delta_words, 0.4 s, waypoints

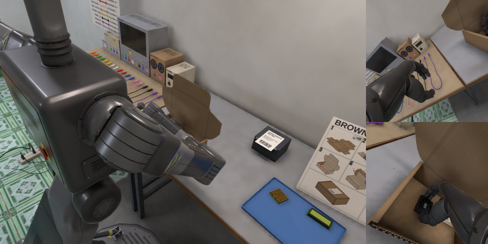R -20 736 820, 0 100 0, 73 0 69, 48, tips 15 14 124, 24 77 126, 6 77 126, -11 43 56, -22 42 51. L -317 628 971, 12 98 12, -71 17 -68, 36, tips 16 -21 124, 23 -72 125, 6 -73 126, -10 -40 66, -21 -39 60. Base. Camera 1555, 3 61 79, 100 -6 0

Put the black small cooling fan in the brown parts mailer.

R down 1 open 15t500493500i500509500m500509500r500499504l500499503 L right 1 tipaway 0 close 1t500500500i500500500m500500500r500500500l500500499 B501499500
